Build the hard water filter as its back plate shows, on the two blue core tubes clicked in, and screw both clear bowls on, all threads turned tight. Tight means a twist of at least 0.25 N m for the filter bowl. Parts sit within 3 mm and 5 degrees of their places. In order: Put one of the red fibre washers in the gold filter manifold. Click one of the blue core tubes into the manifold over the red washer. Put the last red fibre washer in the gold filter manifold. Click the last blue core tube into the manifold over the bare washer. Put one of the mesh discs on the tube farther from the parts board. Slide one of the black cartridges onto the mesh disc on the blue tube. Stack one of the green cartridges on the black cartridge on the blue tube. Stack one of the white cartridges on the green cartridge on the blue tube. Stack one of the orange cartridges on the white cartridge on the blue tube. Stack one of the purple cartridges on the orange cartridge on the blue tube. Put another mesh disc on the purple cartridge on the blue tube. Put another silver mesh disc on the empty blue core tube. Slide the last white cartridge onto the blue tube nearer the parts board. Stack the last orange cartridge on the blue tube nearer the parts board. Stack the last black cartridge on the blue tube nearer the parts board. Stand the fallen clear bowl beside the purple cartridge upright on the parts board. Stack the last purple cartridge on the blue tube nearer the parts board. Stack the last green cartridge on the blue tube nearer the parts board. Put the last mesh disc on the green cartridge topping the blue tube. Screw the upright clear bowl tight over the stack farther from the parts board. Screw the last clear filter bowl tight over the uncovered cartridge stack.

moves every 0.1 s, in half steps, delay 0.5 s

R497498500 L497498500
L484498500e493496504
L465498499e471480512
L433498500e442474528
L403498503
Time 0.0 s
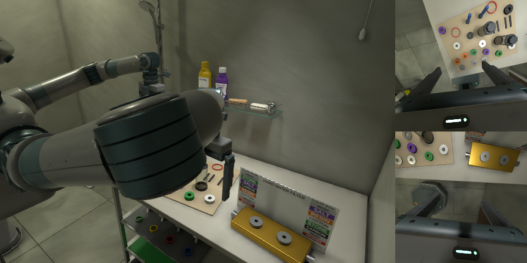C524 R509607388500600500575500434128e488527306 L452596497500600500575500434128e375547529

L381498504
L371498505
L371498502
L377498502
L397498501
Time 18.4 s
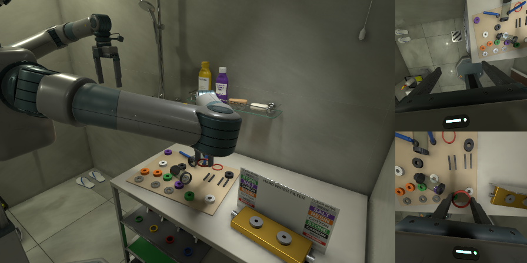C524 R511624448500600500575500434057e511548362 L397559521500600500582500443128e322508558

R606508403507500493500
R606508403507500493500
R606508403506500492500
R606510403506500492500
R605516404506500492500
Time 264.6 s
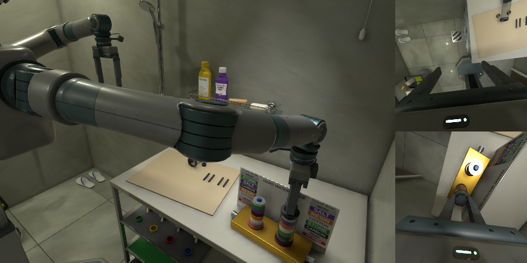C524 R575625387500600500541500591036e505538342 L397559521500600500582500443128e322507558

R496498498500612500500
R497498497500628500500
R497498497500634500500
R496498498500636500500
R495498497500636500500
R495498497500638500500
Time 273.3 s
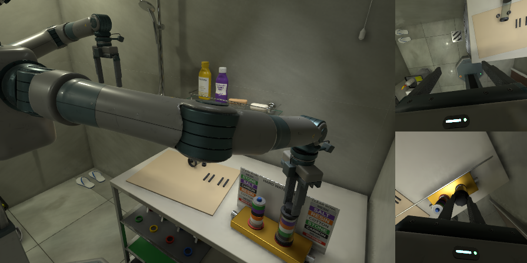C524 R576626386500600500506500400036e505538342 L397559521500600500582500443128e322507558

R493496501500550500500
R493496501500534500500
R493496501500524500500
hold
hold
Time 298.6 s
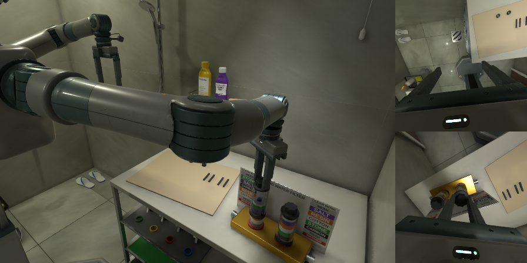C524 R556615403500600500467500594036e503535337 L397559521500600500582500443128e322507558

R497542500
R497542500
R497536500
R497524500
hold
R496502498
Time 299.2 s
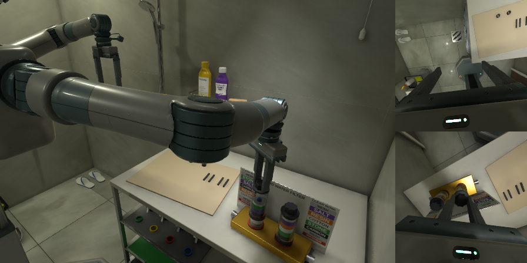C524 R556618403500600500467500594036e503536337 L397559521500600500582500443128e322507558

hold
hold
R494502500500526500500
R494502500500556500500
R494502500500590500500
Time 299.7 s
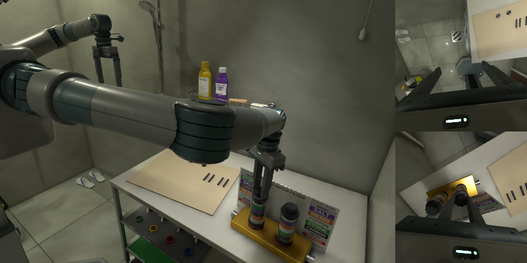C524 R556625404500600500467500594036e503537338 L397559521500600500582500443128e322507558

R493502501500616500500
R494502502500630500500
R494502502500638500500
R494502502500640500500
R494502502500640500500
R494502502500640500500
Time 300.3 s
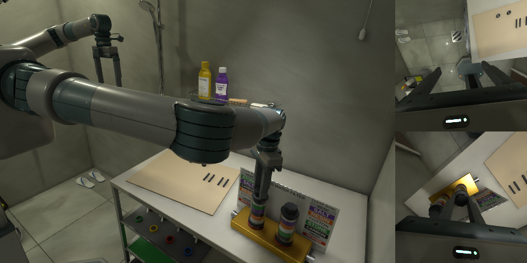C524 R556625404500600500491500600036e504537339 L397559521500600500582500443128e322507558

R496502501500640500500
R496502501501642499500e505500506
R496502501501642499500
R496502501501642499500
R494502500501640499500
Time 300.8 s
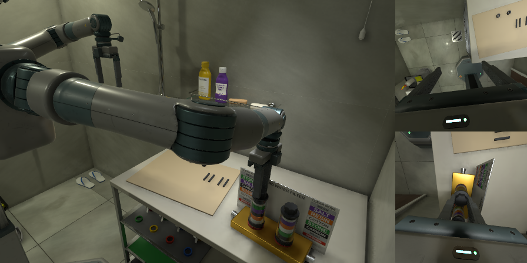C524 R556625404500600500576500565036e504538339 L397559521500600500582500443128e322507558

R494502500501640499500
R494502500501640499500
R494502500501640499500
R494502500500640500500
R494502500500642500500
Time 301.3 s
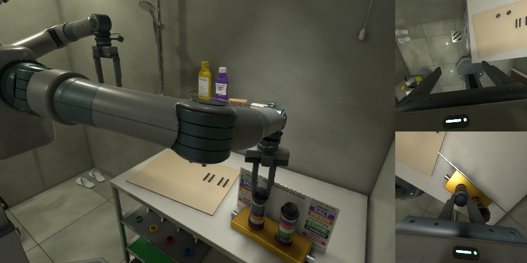C524 R557625404500600500593500463036e504538340 L397559521500600500582500443128e322507558

R492502499500642500500e504498504
R492502499500642500500
R492502499500640500500
R493502501500640500500
R491502502500640500500
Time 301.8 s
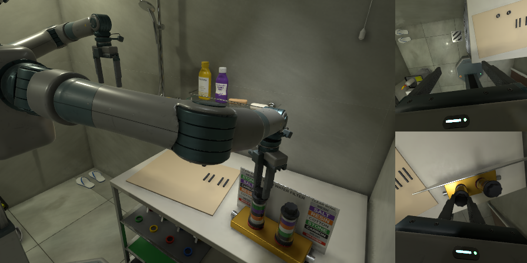C524 R557625404500600500530500405036e504538339 L397559521500600500582500443128e322507558

R491502502500640500500
R491502502500638500500
R491502502500622500500
R493502504500602500500
R493502504500566500500
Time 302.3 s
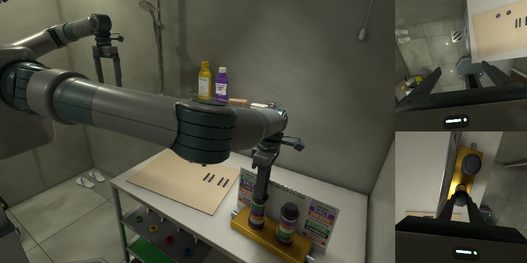C524 R557625403500600500436500423036e504538339 L397559521500600500582500443128e322507558

R494502502500536500500
hold
hold
hold
hold
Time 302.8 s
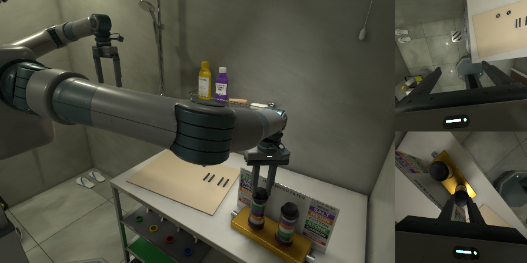C524 R556625403500600500400500508036e504538339 L397559521500600500582500443128e322507558

R496500501
R496498501500500500526
hold
hold
hold
R497496497500494500500
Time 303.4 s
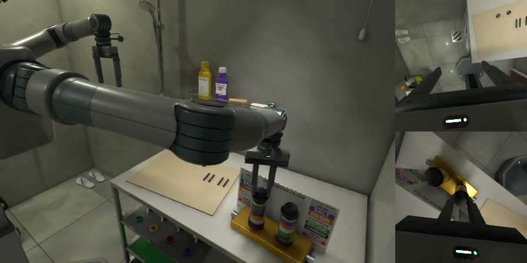C524 R556625403500600500402500518036e504538339 L397559521500600500582500443128e322507558

R497496497500466500500
R497496500500432500500
R497496500500398500500
R499496501500374500500
R497496500500362500500e505498506
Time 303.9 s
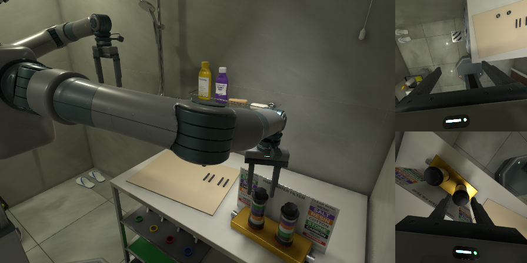C524 R556626404500600500402500518062e504538339 L397559521500600500582500443128e322507558

R497498500500358500500
R496496501500356500500
R496498501500356500500
R496498501500356500500
R497498500500356500500
